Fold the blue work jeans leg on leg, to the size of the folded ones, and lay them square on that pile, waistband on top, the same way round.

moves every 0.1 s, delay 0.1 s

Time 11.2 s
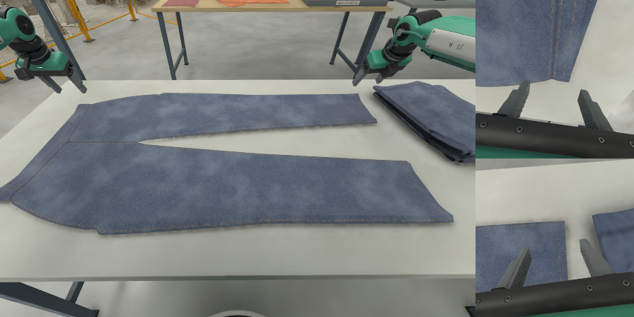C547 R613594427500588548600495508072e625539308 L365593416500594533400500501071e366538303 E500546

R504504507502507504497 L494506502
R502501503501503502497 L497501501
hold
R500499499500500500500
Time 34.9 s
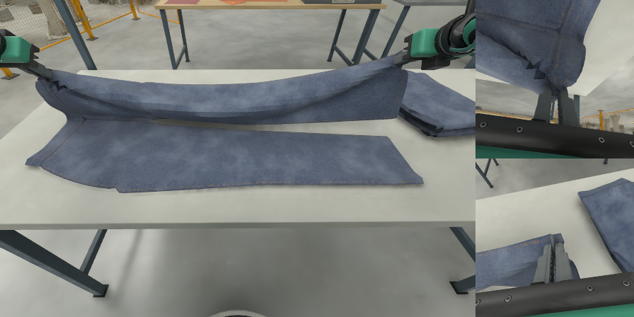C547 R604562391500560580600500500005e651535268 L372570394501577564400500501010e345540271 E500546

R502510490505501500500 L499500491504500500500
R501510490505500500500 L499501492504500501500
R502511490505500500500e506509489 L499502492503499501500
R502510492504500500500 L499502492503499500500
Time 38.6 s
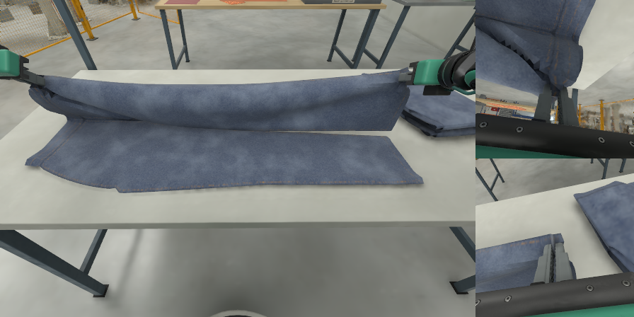C547 R608569385500550586600500500005e657545258 L369572389501570571400501502010e341547262 E500546

hold
hold
hold
hold
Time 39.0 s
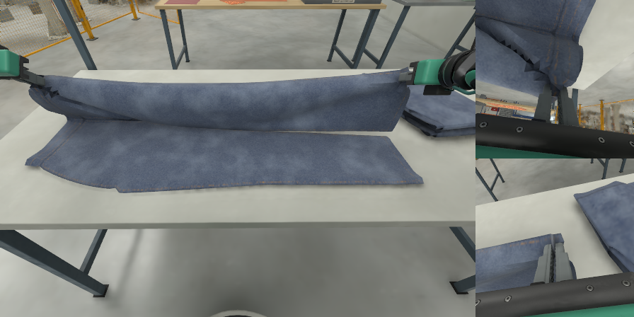C547 R608569385500550586600500500005e657545258 L369572389501570571400501501010e341547262 E500546

hold
hold
hold
hold
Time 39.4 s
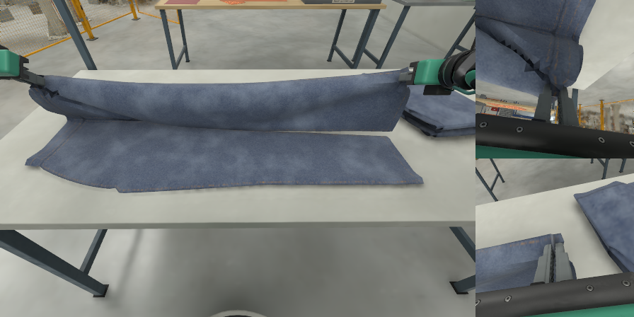C547 R608569385500550586600500500005e657545258 L369572389501570571400501502010e341547262 E500546

hold
hold
hold
hold
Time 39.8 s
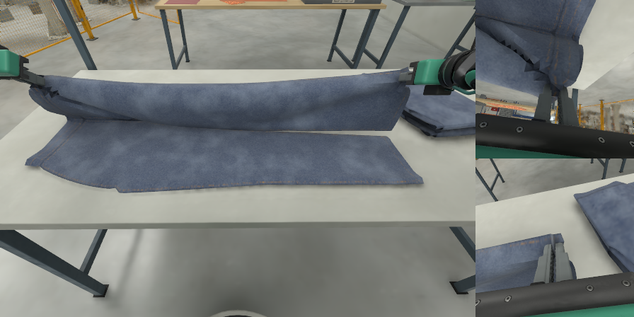C547 R608569385500550586600500500005e657545258 L369572389501570571400501502010e341547262 E500546

hold
R502502497 L498500497500498501500
R502505496501501500500 L498500495
R503509494502501500500 L498501493
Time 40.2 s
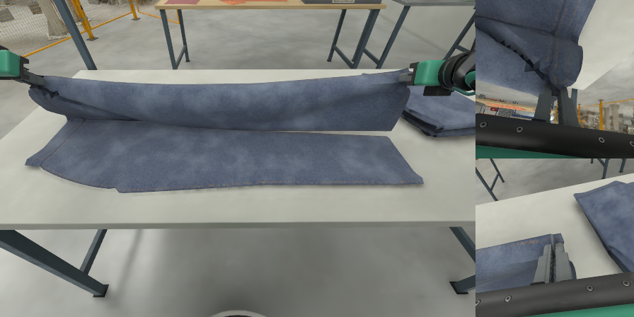C547 R608570384500550587600500499005e657545258 L368572389500570571400500501010e341547262 E500546

R503512491 L498502491501499501500
R502514487 L498504488502499501500
R502513483501500500500 L498505485
R502509479 L498506484501500500500
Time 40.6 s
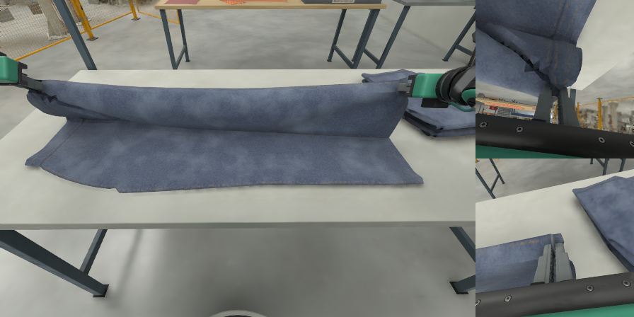C547 R608575381500549587600500499005e658549255 L368574385500569572400500500010e339549259 E500546

R503507477501501499500 L498505484501500500500
R503505477 L497505484
R503505477 L497505484501499501500
R503505477 L498506484502499501500
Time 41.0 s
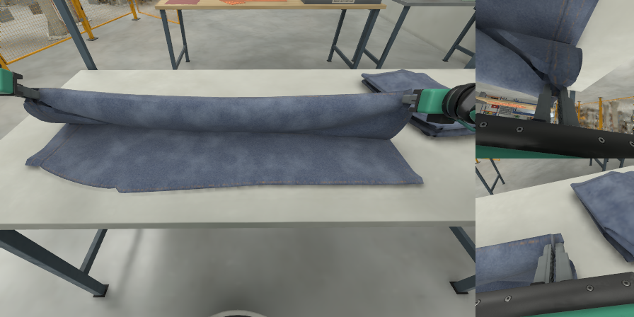C547 R608578372501547588600500499005e660555248 L368576379501568573400500501010e338554253 E500546

R503505477501501500500 L498507484
R503506477 L498508485501499500500
R502508478 L497508485
R502509479501500499500 L497509485501499501500
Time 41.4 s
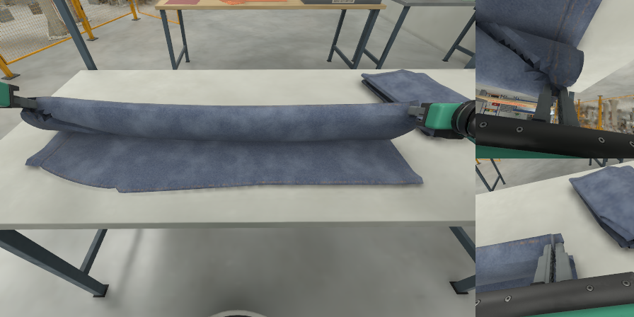C547 R608581363501547588600500499005e661562240 L368580373501567574400500501010e336559247 E500546

R503511480502500499500 L498511485501499501500
R503512480502501500500 L498512486502499500500
R502513481502501500500 L498512487
R502514481502501500500 L497513487
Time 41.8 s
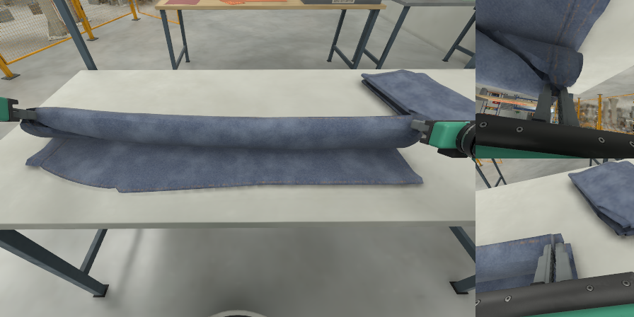C547 R608585355500545589600501499005e661568231 L368584368501565576400500501010e336563241 E500546

R503515482502501499500 L497514488501499501500
R503516483 L498515488
R503515484501501500500 L498515488
R503517484 L497517489
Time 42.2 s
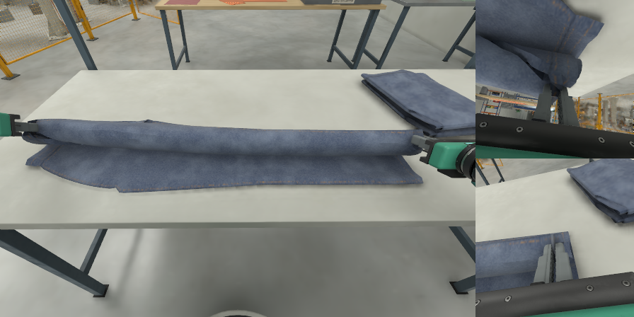C547 R608592348500542591600500499005e659574221 L368591363500564577400500500010e336568234 E500546

R503518485 L497518490e501510489
R503519486 L497519490
R503519487500501499500 L498519491
R503518489 L498518492
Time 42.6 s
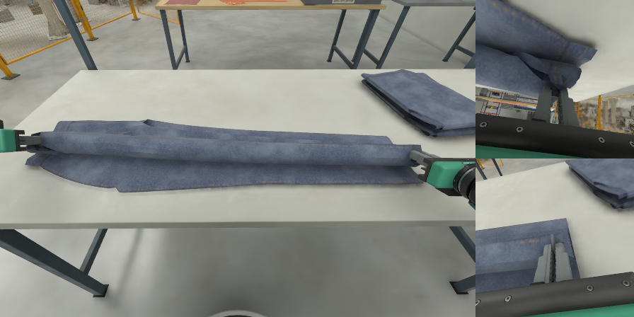C547 R608599343500542591600501499005e658577216 L368598359500564577400500501010e336571231 E500546

R502516491 L497516494
R503512493e497507492 L497513496
R503508495 L498509497
R502504497 L498504498
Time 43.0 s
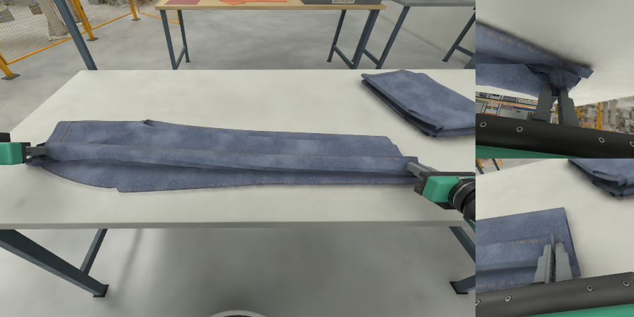C547 R608605340500542591600501499005e657580212 L368604358500564577400500501010e337572228 E500546

hold
hold
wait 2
R503497501 L498498500
R503494504500500499500 L498495502
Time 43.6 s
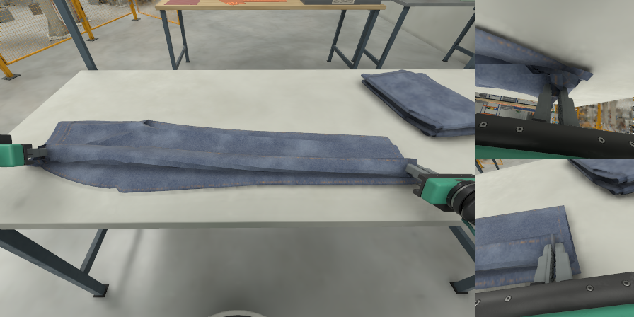C547 R608606340500542591600501499005e657580211 L368605358500564577400500501010e337572228 E500546

R502490508 L498491505
R502486511499501499500 L498488507
R502483514 L498485509
R502481516 L497483511
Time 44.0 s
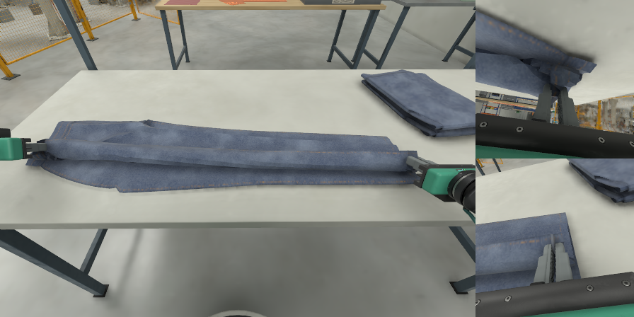C547 R608602344500543590600500500005e658578216 L368601360500564576400500501010e336571230 E500546

R501480517 L498483512
R501480517 L498483512
R501481518 L498483512499499500500
R501481518 L498483513
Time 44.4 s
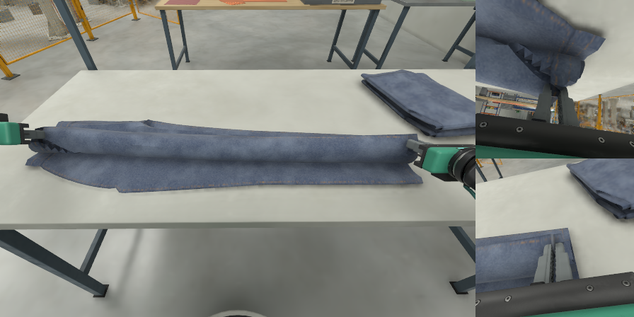C547 R608594351501543590600500499005e660573224 L368595365500565576400500501010e336567235 E500546

R501481519499500500500 L498484514
R501482519 L498484514
R501482519 L497484515
R501483519500501499500 L497485515499499501500
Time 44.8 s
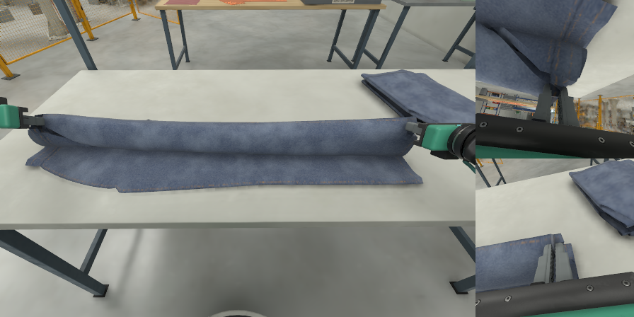C547 R608587359500544590600500500005e661567233 L369589371501565576400500501010e336563241 E500546

R501483520 L498485516
R501484521499501500500 L498486517
R501484521 L498486517
R501483521 L498486517499499500500e504483519
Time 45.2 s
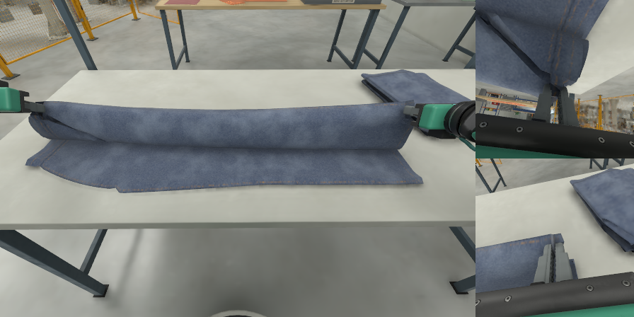C547 R608580369501545589600500499005e661559244 L368583378500566575400500500010e337557250 E500546

R501484521 L498486517
R501484521499500499500 L498485517
R501485521e494481522 L499487517499499501500
R501485521e494481520 L498486518
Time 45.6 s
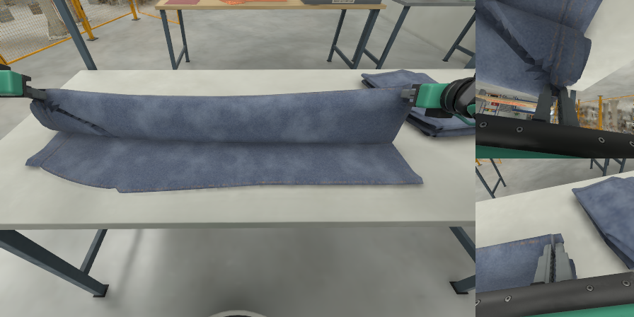C547 R608575377500546589600499500005e659555250 L369578385500567574400500500010e338552255 E500546

R501485521500501500500e493481520 L498486518
R501489518e493486519 L498488515
R501500506 L499494504500500500500
R502513494 L499500492
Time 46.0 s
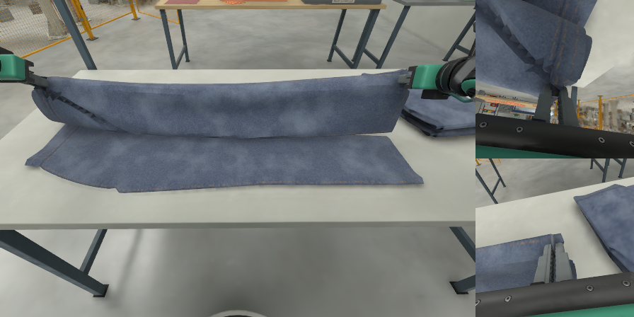C547 R608571385501547588600500499005e657547258 L369574391500568573400500500010e341547262 E500546

R502518484 L499504483
R502517480 L499506480
R502514477 L498509480
R502511476 L498511480
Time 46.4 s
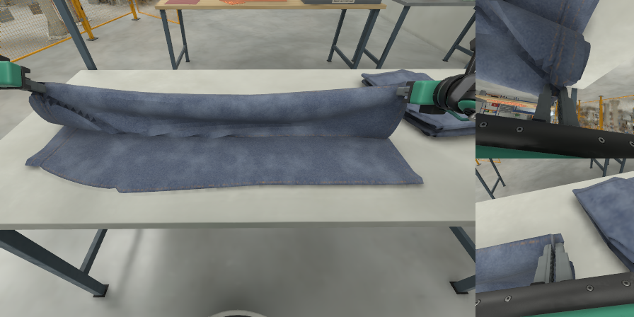C547 R608577379501546589600500499005e659552254 L369576385501568574400500501010e339550258 E500546

R501510475 L499512481
R501510475501500500500 L499512481501499500500
R502512476 L499512482
R502513476501501500500 L499513483501499500500
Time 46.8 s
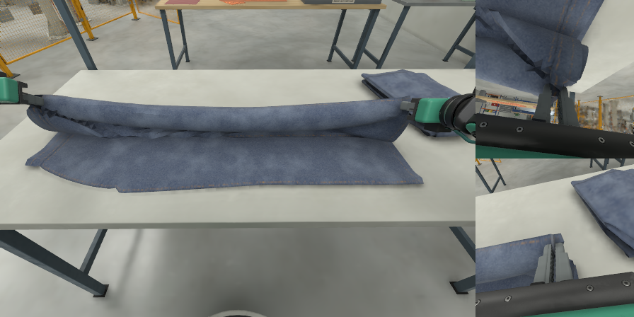C547 R608582369500546589600500500005e661559244 L369582377500567574400500500010e337557249 E500546

R502514477502501500500 L499515485502500501500
R502515479 L499516485502500501500
R502517480502500499500 L499517486502499500500
R501518480 L499518487
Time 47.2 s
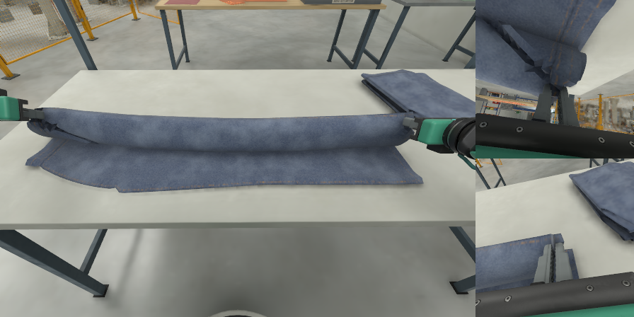C547 R608588361501544590600500499005e661564237 L369587372500565576400500501010e336561244 E500546

R501519481501501500500 L499520488
R500519482 L500520488
R499521483 L500521489
R499522485 L501521490
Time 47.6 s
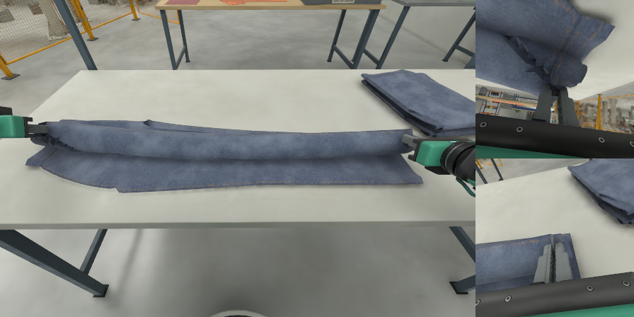C547 R607596354501542591600500499005e661568230 L369595368500565576400500500010e336565239 E500546

R498520488 L502520492
R498518490 L502518493
R498514492 L502514495
R498510494 L502509496501500500500
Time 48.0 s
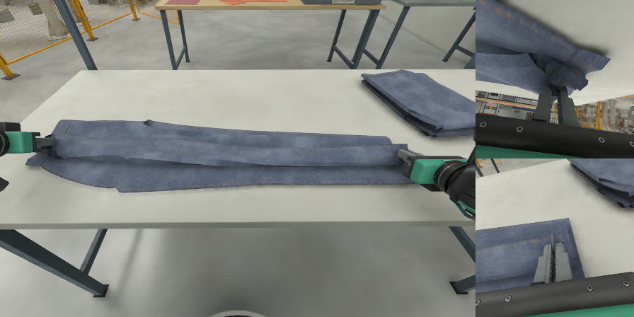C547 R607604350501542591600500499005e660570226 L370604365500565576400500500010e336566236 E500546

R499505496 L501504498
hold
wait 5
L500499500
hold
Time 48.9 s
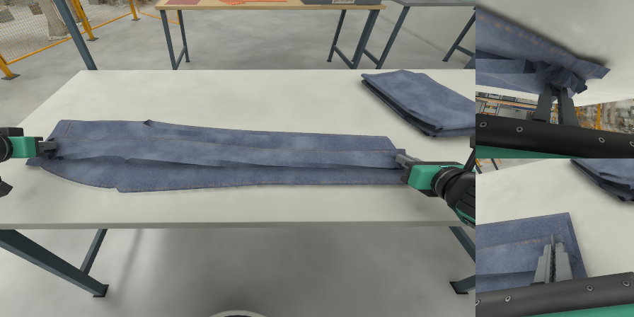C547 R606606349501543590600500499005e660570225 L370605364500564577400500500010e336567236 E500546

hold
hold
R501499499501499500514 L499499498500500500512
R503498498501499500530 L497499497500501500528
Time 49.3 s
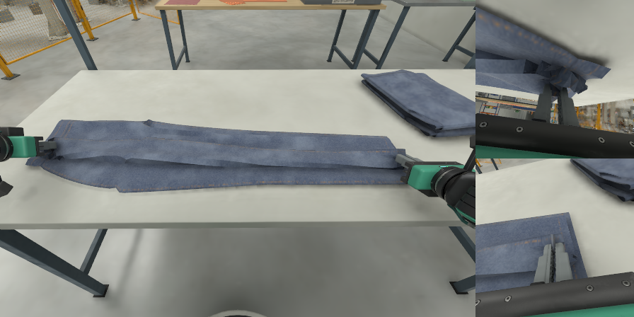C547 R606606349501542591600500499007e660570225 L370605365500564577400500500012e336567236 E500546

R506498497 L494498496
R508497497500500500513 L493497496500500500512
R509497496 L493497496
R508497495 L494497495
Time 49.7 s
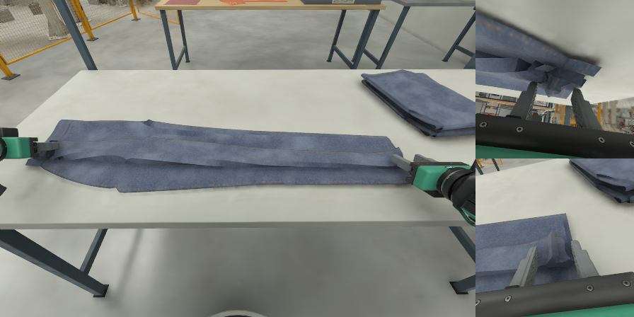C547 R609605348501542591600500500048e660572222 L367605363500564577400500500050e336568234 E500546

R505497493499500500500 L496496493499500500500
R503496491497500500505 L498495490499500500503
R502494488494500500500 L499493486498500500500
R502490485492500500500 L498491482497500500500
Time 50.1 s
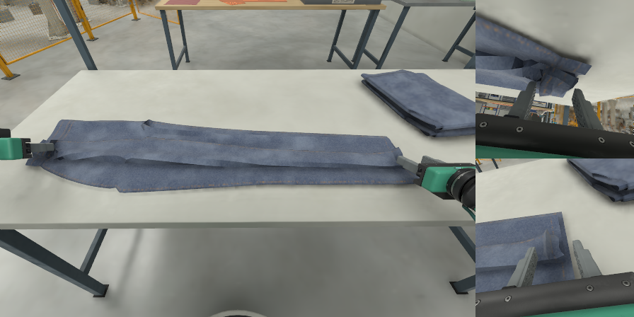C547 R611604345501545589600500500053e659573218 L366604360500565576400500500053e336569231 E500546

R502487485489500500500 L498487480495500500500
R502484487486500500500 L499484480494501500500e502508493
R500481492484500500500 L500481484492500500500
R499480495483500500503 L500480487491500500503
